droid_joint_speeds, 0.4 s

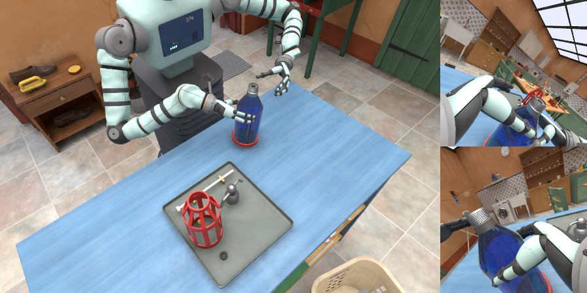R joints 30 32 -39 129 28 -63 123, 451 8 154, 19 89 -41, 98 -21 0, 81, tips 10 -10 103, 16 84 105, 2 84 106. L joints 33 67 -38 122 113 -7 44, 455 99 220, -9 -99 -9, -100 9 0, 81, tips 13 10 103, 18 -89 104, 3 -90 105. Torso joints 244. Base. Camera 965 -459 812, -52 35 -78, 61 79 -6

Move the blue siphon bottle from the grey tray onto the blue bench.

[-0.10, 0.16, 0.06, 0.03, 0.03, 0.17, -0.07, 0.17, 0.000, 0.000, 0.000, 0.000, 0.000, 0.000, 0.000, 0.000, 0.000, 0.00, 0.00, 0.01, 0.00, 0.00, -0.01, 0.00, 0.00, 0.000, 0.000, 0.000, 0.000, 0.000, 0.000, 0.000, 0.000, 0.000, 0.000, 0.000, 0.000, 0.000]
